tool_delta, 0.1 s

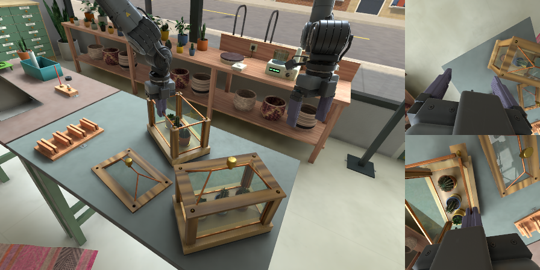R -121 439 687, 0 100 -1, -85 0 -52, 3. L 316 310 501, 6 99 -15, -93 0 -36, 94. Base. Camera 607, 5 61 79, 100 -8 0

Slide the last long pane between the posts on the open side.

R500500512500500500497 L500500500 B500500500
